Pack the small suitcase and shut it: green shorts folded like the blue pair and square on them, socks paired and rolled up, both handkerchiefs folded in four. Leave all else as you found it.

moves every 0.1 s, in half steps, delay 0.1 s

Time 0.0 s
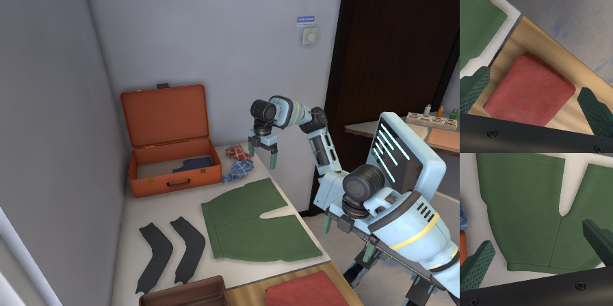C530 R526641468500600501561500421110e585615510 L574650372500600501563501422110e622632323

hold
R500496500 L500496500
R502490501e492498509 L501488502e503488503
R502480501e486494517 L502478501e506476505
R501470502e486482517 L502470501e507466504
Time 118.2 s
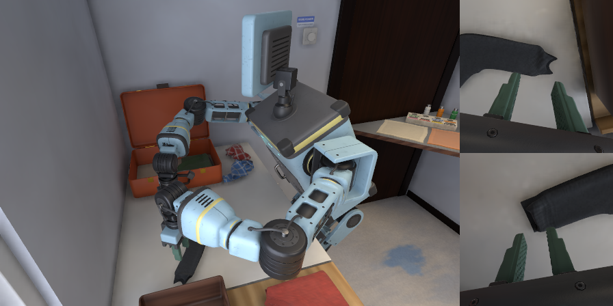C530 R439677441500600500557500418026e457601514 L459663384499600500469500405040e524614343

Re501494498 L555430517499518498500e523468485
L566442518499522498500
L570452518500522500500
L563470516500520500500
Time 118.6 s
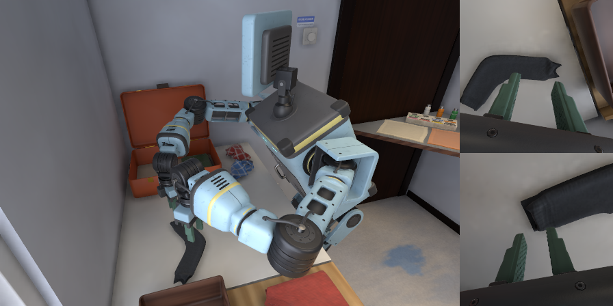C530 R439676441500600500557500418026e458600514 L473650388499600500455500410040e530609339

L548482513499514498500
L525494507501508498500
hold
hold
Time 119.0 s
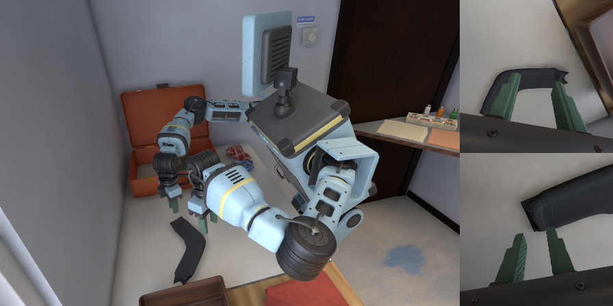C530 R439677441500600500557500418026e458600514 L479648390500600500449500414040e533608337

hold
B500500501
B499500509
L500500500 B498499525
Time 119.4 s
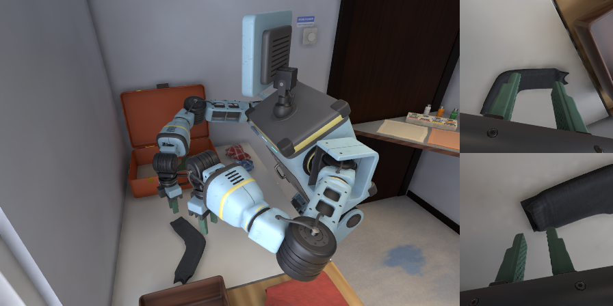C530 R439677440500600500558500418026e457600513 L480648389500600500450500413040e534608337

B496498542
B495497556
B494496564
B494496566
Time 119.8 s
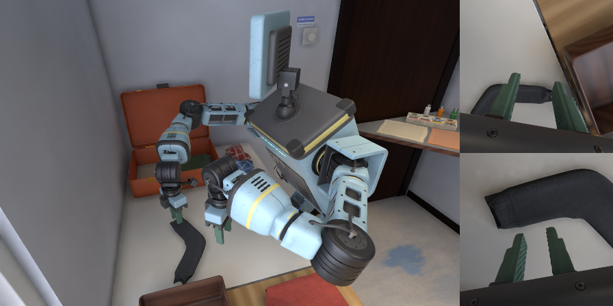C530 R448676422500600500570500428026e454600496 L496648377500600500464500407040e557608334

B495497563
B496498555
B497498540
B498499523
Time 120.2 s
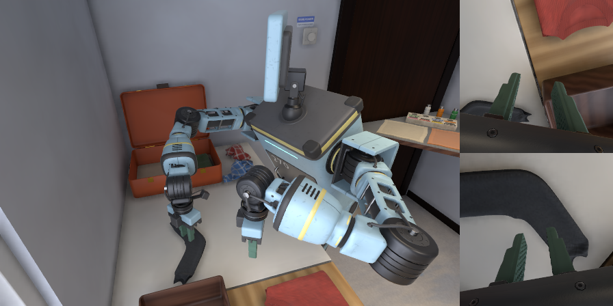C530 R460676403500600500580500441026e454600478 L514648367500600500480500402040e582608335

hold
hold
hold
L500500500
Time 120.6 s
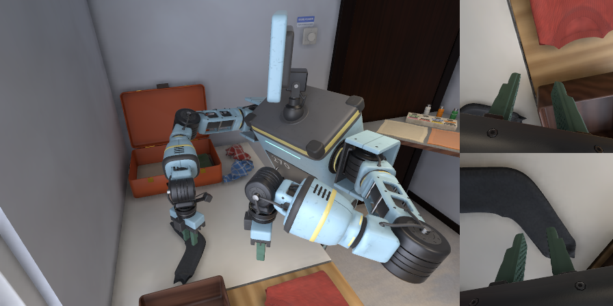C530 R461677402500600500581500441026e454600476 L516648367500600500481500402040e584608335

hold
hold
R498502494500508500514
R496502487500518500500
R496502480500526500500
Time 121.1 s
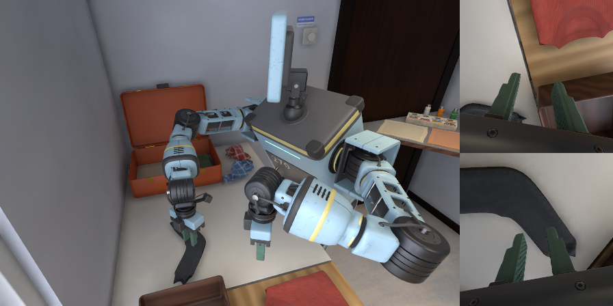C530 R460677401500600500577500436026e455601475 L516648367500600500481500402040e584608335

R497504476500532500500
R497504476500536500500
R495504476500536500500
R495506476500534500500
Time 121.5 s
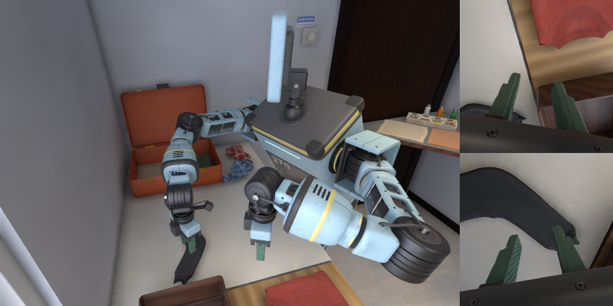C530 R459677396500600500559500419040e458602471 L516648367500600500481500402040e584608335

R495506476500534500500e516506478
R495506478500534500500e517502480
R494504479498534501500
R494506479498534501500
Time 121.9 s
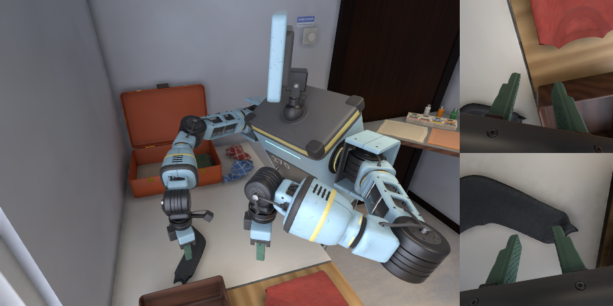C530 R458679391500600500536500407040e461604466 L516648367500600500481500402040e584608335

R494508479500536500500
R495508478500536500500
R495510476500534500500
R493510477500534500500
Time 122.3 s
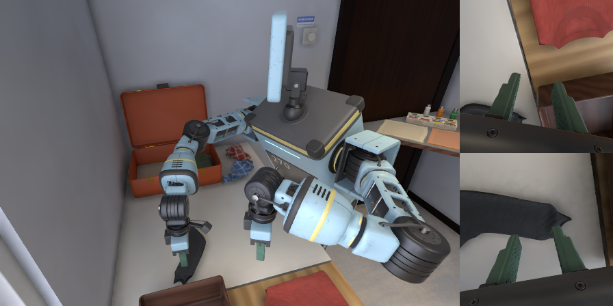C530 R457681386500600500510500400040e465607461 L516648367500600500481500402040e584608335

R494510479500534500500
R494510479500534500500
R494512481500532500500
R495510485498526501500
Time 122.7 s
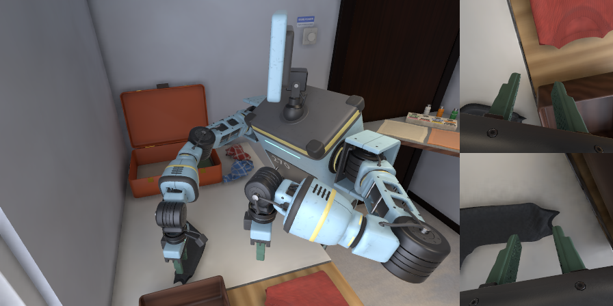C530 R455683382500600500484500401040e470612456 L516648367500600500481500402040e584608335

R497506490498520501500
R497504497
R499502498500504500500
hold
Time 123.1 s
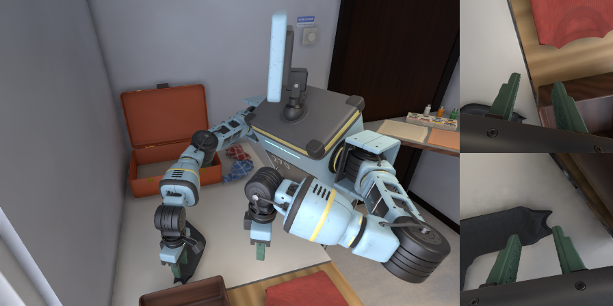C530 R455684380500600500475500403040e471613454 L516648367500600500481500402040e584608335

hold
hold
hold
Re496510501
Re494520502
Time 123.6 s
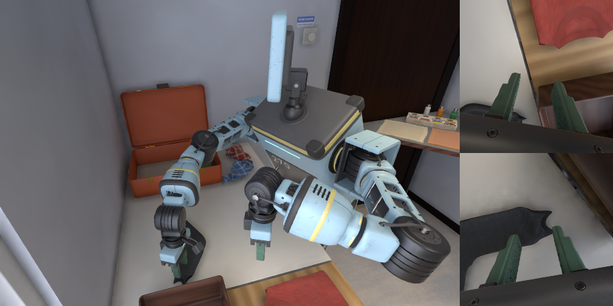C530 R455684380500600500475500403040e471614455 L516648367500600500481500402040e584608335

R499502502e492526502
Re495526504
Re497526503
R500502500e498526499
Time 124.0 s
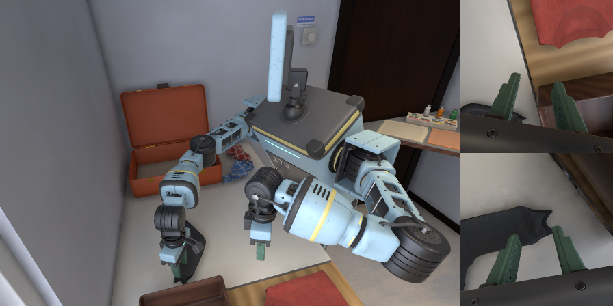C530 R455684380500600499475499403040e470619456 L516648367500600500481500402040e584608335

Re499526498
R502500499502500499500e506526500
R500502500502498501500e510522497
R502512499503496503500
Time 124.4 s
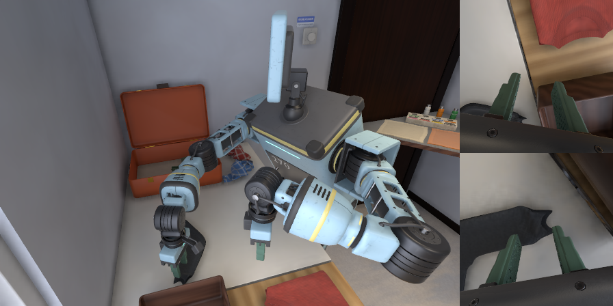C530 R455684380500600500475500403040e471625456 L516648367500600500481500402040e584608335

R499518498504494507500
R499526498509492510500
R501530498509492510500
R501532498506494506500
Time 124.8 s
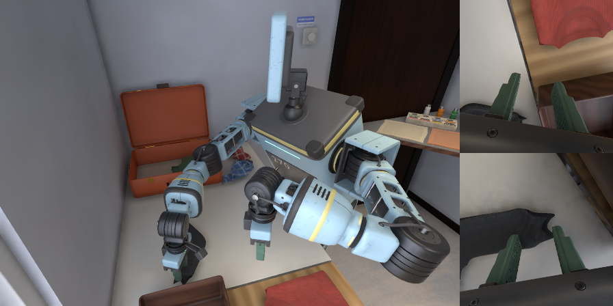C530 R455689380494600505481504402040e476626452 L516648367500600500481500402040e584608335

R498530501503498503500
R500524500
R500516500
R500508500
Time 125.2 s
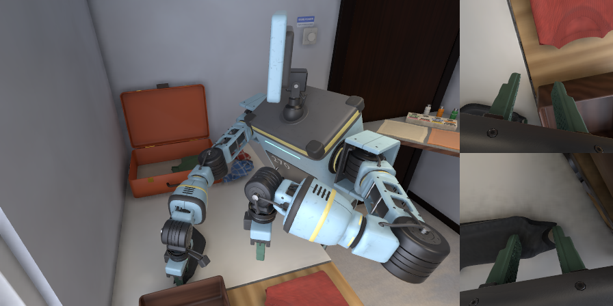C530 R455694380493599507481505402040e480629450 L516648367500600500481500402040e584608335

hold
hold
R503506516503502495460
R505506530506504492500
R504506526
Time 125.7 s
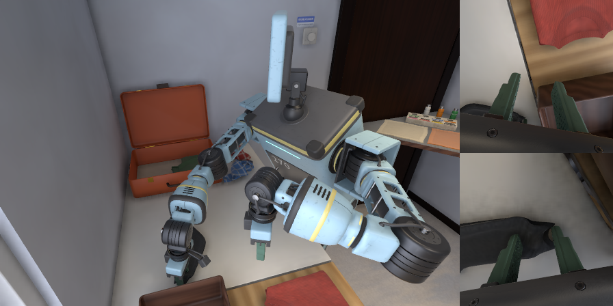C530 R455694382494600508481507402023e476629452 L516648367500600500481500402040e584608335

hold
hold
hold
hold
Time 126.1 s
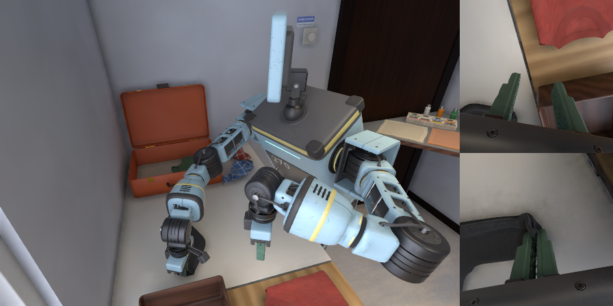C530 R456694384496599509480508402004e474630454 L516648367500600500481500402040e584608335

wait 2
R501496502497502497500
R502484506493502496500
R501470510488504495500
R504460513488506495500
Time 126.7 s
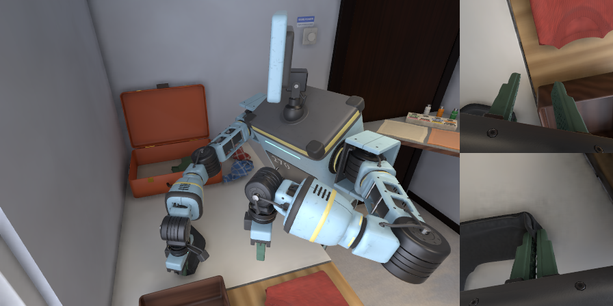C530 R456692385497600506479505402004e468630459 L516648367500600500481500402040e584608335

R505454517491506497500
R506456519495506497500
R505458524498508499500e469480530
R506462525500508500500
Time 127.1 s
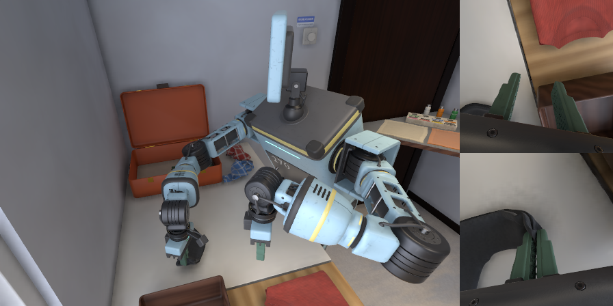C530 R457682389500600500474500403004e461627467 L516648367500600500481500402040e584608335

R505470522500506500500
R502480514502504499500
R500490508
hold
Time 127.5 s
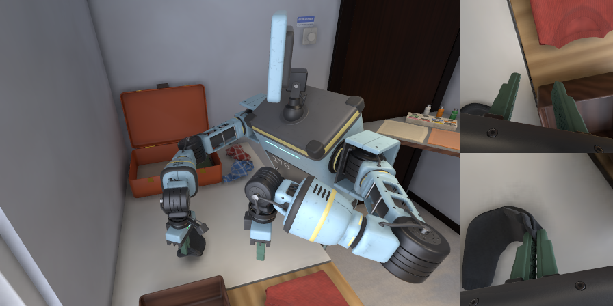C530 R458677393500600500470500404004e458625470 L516648367500600500481500402040e584608335

hold
hold
R500488506496504501500
R500476515490506503500
R497464526489510503500
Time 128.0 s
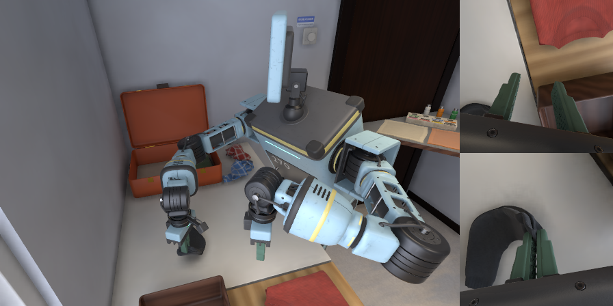C530 R458675394499600499469498405004e456624473 L516648367500600500481500402040e584608335

R495460533487512504500
R494460535487512504500
R492460536485512507500
R488462537485512507500
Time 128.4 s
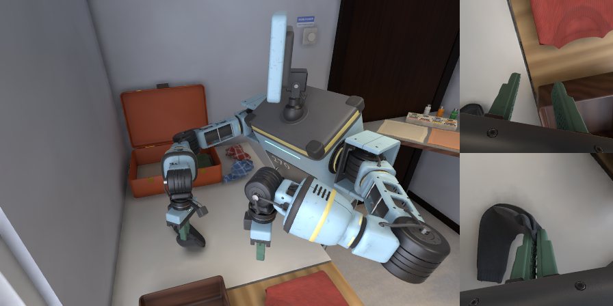C530 R457666401495599489461488409004e449623484 L516648367500600500481500402040e584608335

R487464540485512507500e476486558
R484470543483512507500
R482472545484512509500
R482476545486510508500
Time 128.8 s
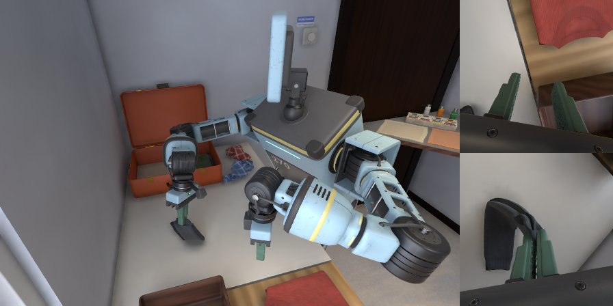C530 R454659410488597477455474415004e444621498 L516648367500600500481500402040e584608335

R482476543486510508500
R484482536487508506500
R487488527491506505500
R493494512
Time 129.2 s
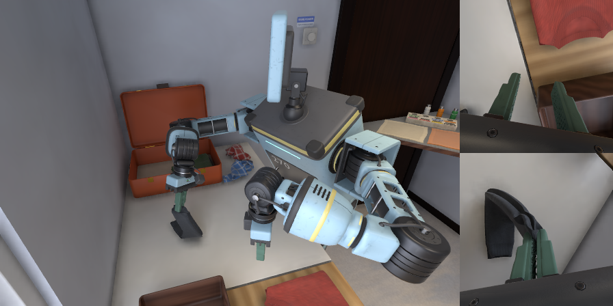C530 R450654418481593469451464421004e442621509 L516648367500600500481500402040e584608335

hold
hold
hold
hold
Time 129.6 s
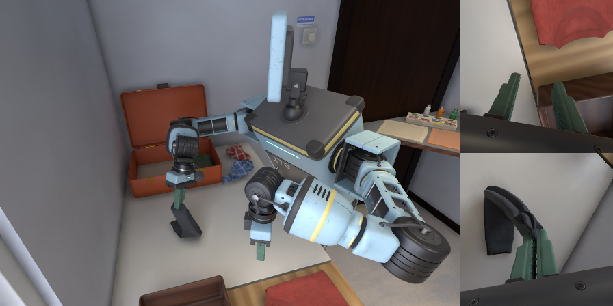C530 R450654419480593469451463421004e442621509 L516648367500600500481500402040e584608335

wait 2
L499502502502498501500
L492506509505496503500
L484512517509490503500
L475518528514484506500
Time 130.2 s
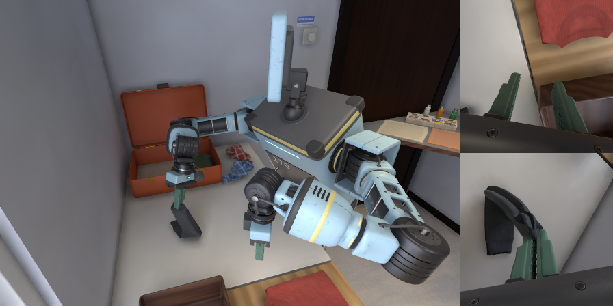C530 R450654419480593469451463421004e442621509 L514649369498600504485504401040e583609335

L470524538519478509500
L463526549526474511500e494522500
L457528557533468511500e489520503
L450528563536462510500e487526504
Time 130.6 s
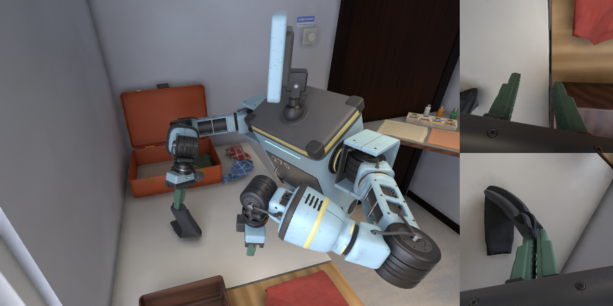C530 R450654419480593469451463421004e442621509 L506655379489597521503522402040e581614336

R498500501 L448524568542456508500e489534503
L445524573549452504500e487540504
L442516576555450502500e487542506
L439510575558446499500e488544508
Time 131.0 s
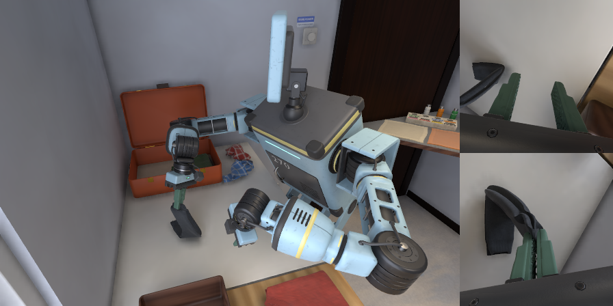C530 R450654419480593469451463421004e442621509 L494659395474584547534554423040e578622337

L440504571563444493500e490546509
L441500566568444490500e491548511
L440496558571444487500e491552513
L442492549573446484500e495550512
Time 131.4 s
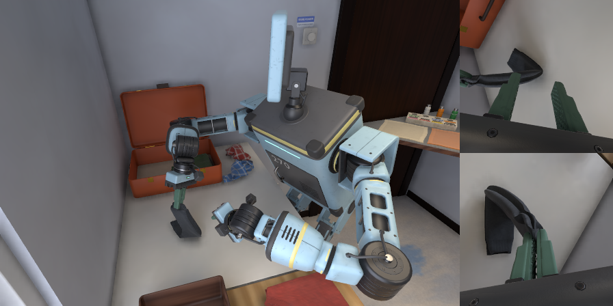C530 R450654419480593469451463421004e442621509 L482660409456559568562575475040e575632339

L444490536572448482500
L447490526571452480500
L451490517571456478500
L458492507567460480500
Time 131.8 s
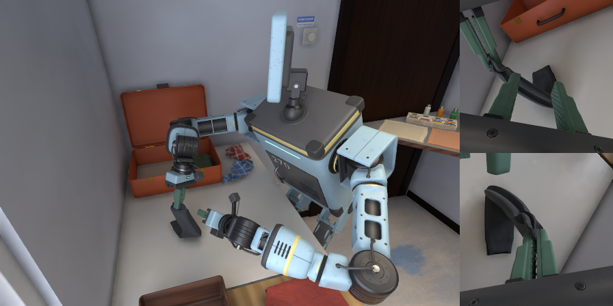C530 R450654419480593469451463421004e442621509 L470657416437529572570560538040e574642342

L464496498564464483500
L469500493560468484500
L472502490552472484500
L478502490544476487500
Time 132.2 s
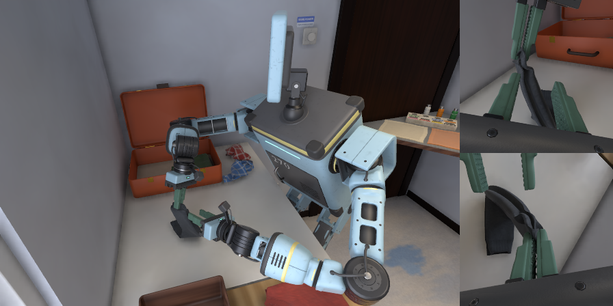C530 R450654419480593469451463421004e442621509 L463657415422509563562526574040e574649346

L484504488537480491500
L488504489529486493500
L491502492522490495500
L497502497510494497500
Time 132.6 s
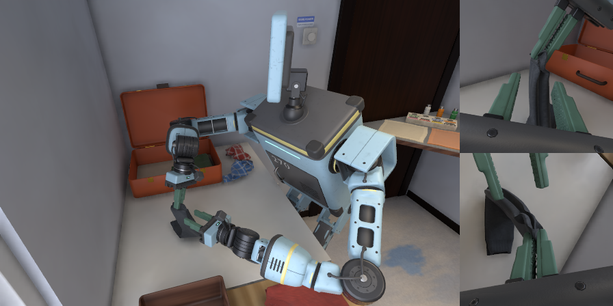C530 R450654419480593469451463421004e442621509 L460658413416500554554504584040e575654348

hold
L500500500500500500500
hold
hold
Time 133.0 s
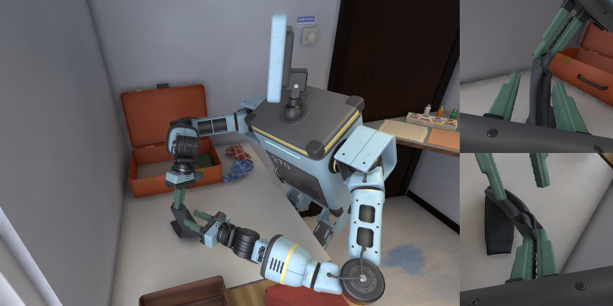C530 R450654419480593469451463421004e442621509 L460658413415500553553502585040e575653347

R507500496
R514500492
R521500487
R524500484e502494480
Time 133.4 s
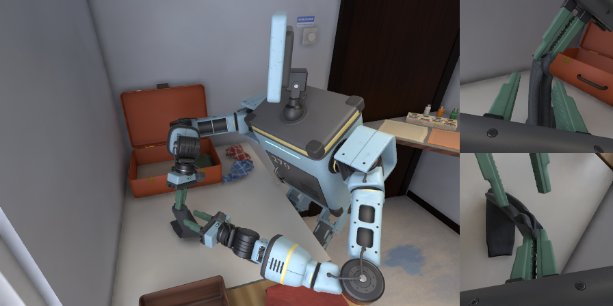C530 R452654418480593469451463421004e442621507 L460658413415500553553503584040e575653347

R526500482e502492480
R526500484
R526502484
R526502484
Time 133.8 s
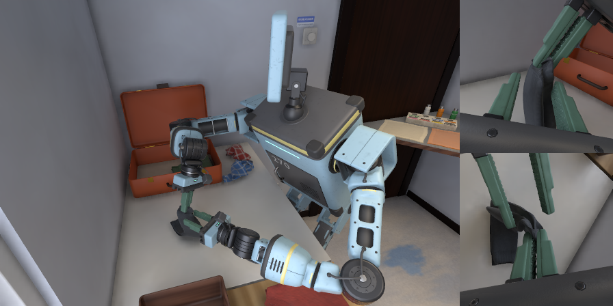C530 R458654414480593468451463421004e443620502 L460658413416500553553503584040e575653348

R523502485
R516500491
R507500496
hold
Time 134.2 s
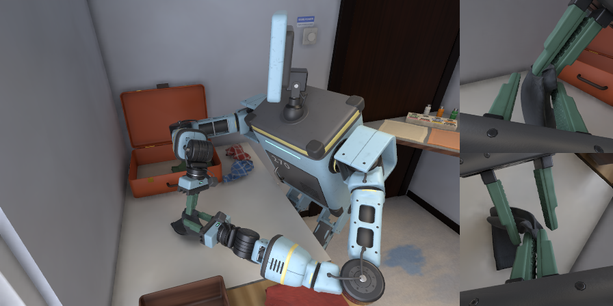C530 R461654412480593469451463421004e444620499 L460658413416500553553503584040e575653348

hold
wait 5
L500500500500500500460
hold
hold
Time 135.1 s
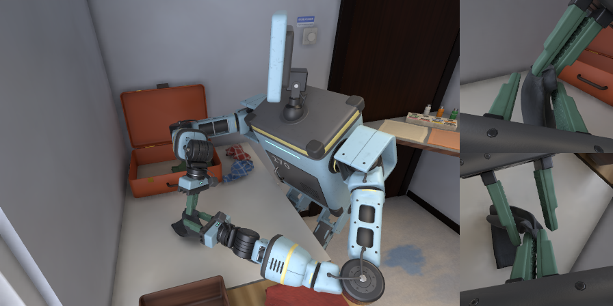C530 R461654412480593469451463421004e444620499 L460658413416500553553503584030e575653348

hold
hold
hold
hold
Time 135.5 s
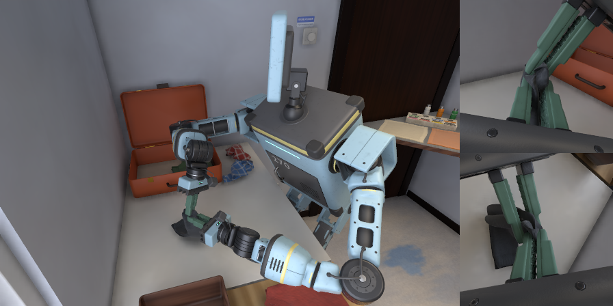C530 R461654411479592467450461422004e444620499 L461658414416500554554503584012e575654348

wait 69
R505494503505500496500
R504488501508500493500
R504488501
hold
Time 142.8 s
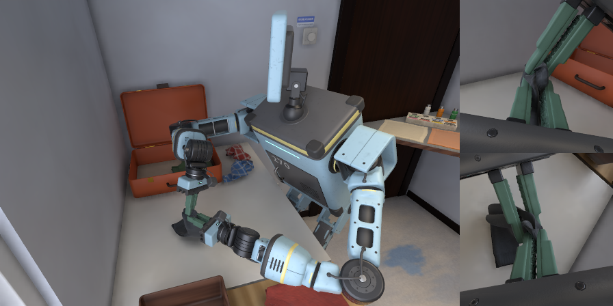C530 R461653411481594470449465421004e444620497 L461657413416499554554503584012e575654348

hold
hold
hold
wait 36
L496508493499498498512
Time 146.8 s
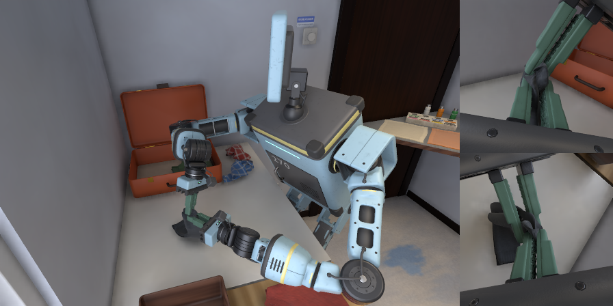C530 R461653411481594470450465421004e444620497 L461657413416499554554502584012e575654348

hold
hold
L499500498
hold
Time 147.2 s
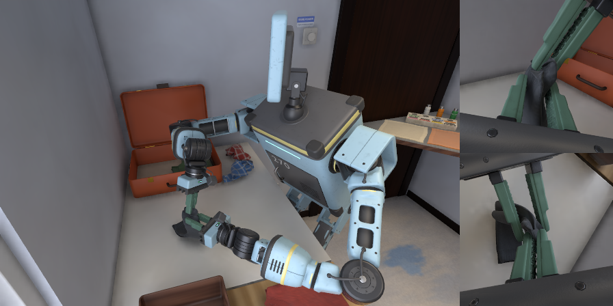C530 R461652411482594471449466421004e444619497 L460658413416500554554502584024e575654348

hold
hold
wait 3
R501496502
R501494504
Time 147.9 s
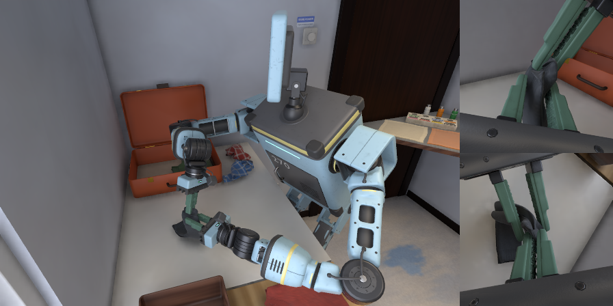C530 R461652411482594471449466421004e444619497 L460658412416500554554502584024e575654348

hold
hold
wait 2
L500500500500500500476
hold
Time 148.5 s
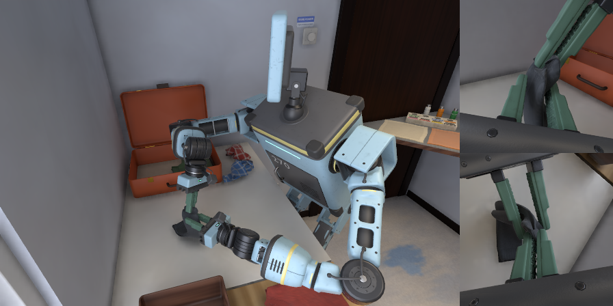C530 R461652412482594471449466421004e444619498 L460658412416500554554502584024e575654348

hold
hold
hold
hold
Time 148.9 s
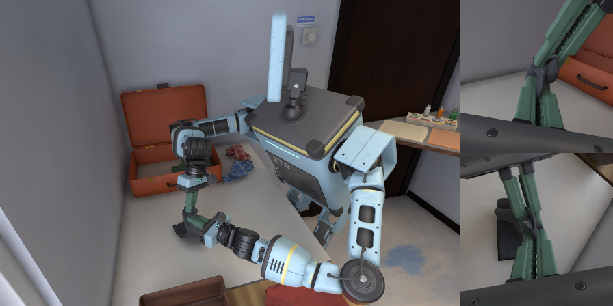C530 R461652412482594471449466421004e444619498 L460658413416500554554502584005e575654348

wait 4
R499488502506500498526
R495474506509500495500
R491462511510500493500
R486458517510500493500
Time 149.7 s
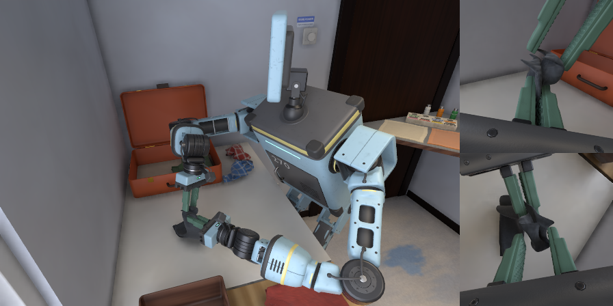C530 R460647413485596476448471419030e444616496 L460658412416500554554502584005e575654348

R484456522508498493500
R484456522507500496500e497470511
R486464517505500496500e499468509
R491476511506500498500e500472506
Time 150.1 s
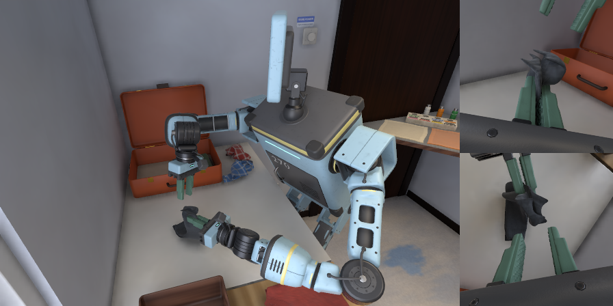C530 R457638417488597481448478418030e444610498 L460658412416500554554502584005e575654348

R494488506504500499500
hold
hold
hold
